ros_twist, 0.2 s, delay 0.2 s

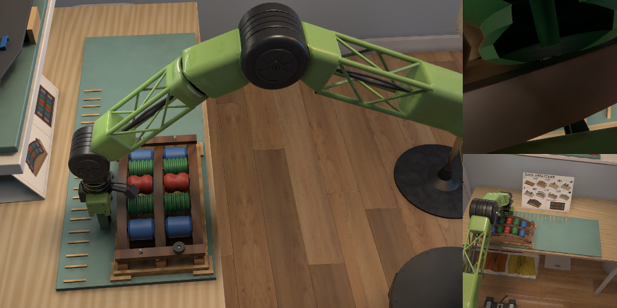R 1050 194 795, 0 0 -100, -22 98 0, 37. Base. Camera 646 1050 2001, 8 -68 -73, -99 -13 1

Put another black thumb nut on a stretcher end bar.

twist: {linear: {x: 0.000, y: 0.000, z: 0.000}, angular: {x: 0.00, y: 0.00, z: 0.00}}
gripper: {position: 0.015}
cmd_vel: {linear: {x: 0.000, y: 0.000}, angular: {z: 0.00}}
